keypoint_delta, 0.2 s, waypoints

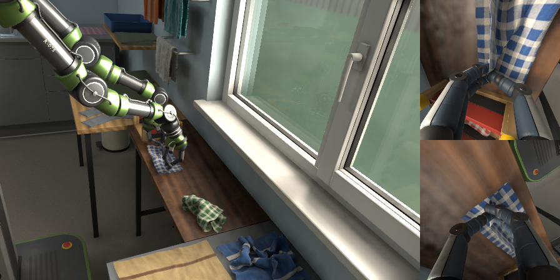R -87 790 1193, -14 99 1, -98 -14 10, 0, tips 0 0 143, 12 -2 144, -12 8 147. L -161 790 1373, 31 94 14, -86 34 -39, 0, tips 0 3 144, 12 -3 146, -12 -4 147. Base. Camera 822, 5 48 88, 99 -10 0

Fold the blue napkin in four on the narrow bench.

R499499500526504498478497503t500476503i500520503m500513499 L499500500482508491524490510t500520502i500482501m500482500 B501500500
